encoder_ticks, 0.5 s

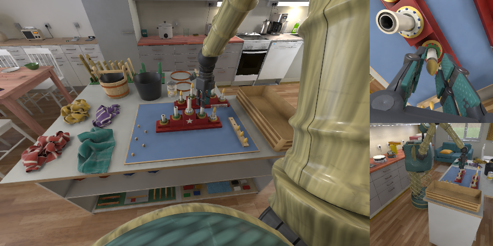R joints 155 6 -8 112 -3 -43 146, 670 -332 181, 0 0 -100, 45 -89 0, 27. Torso joints 559. Base. Head -20 43. Camera 128 -28 593, 69 -25 -68, -34 -94 0
3814,2119,1956,3320,2009,1562,3708,27,559,0,0,2048,1819,2537

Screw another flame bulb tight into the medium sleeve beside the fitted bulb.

3823,2266,2066,3319,1756,1521,3273,27,558,0,0,2048,1820,2537
